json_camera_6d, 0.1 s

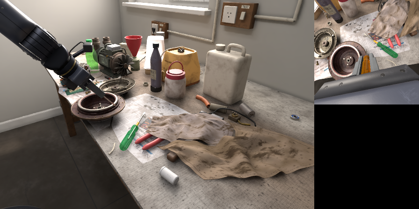R -194 -41 679, 48 51 71, 63 36 -69, 19. Base. Camera 461, 0 -87 -49
{"arm": {"position": [-0.194, -0.041, 0.679], "rotation": [0.610, -0.779, 0.147, 0.631, 0.365, -0.685], "gripper": 0.019}, "base": [0.000, 0.000, 0.000]}

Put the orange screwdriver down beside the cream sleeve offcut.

{"arm": {"position": [-0.193, -0.035, 0.678], "rotation": [0.606, -0.788, 0.105, 0.613, 0.379, -0.694], "gripper": 0.000}, "base": [0.000, 0.000, 0.000]}
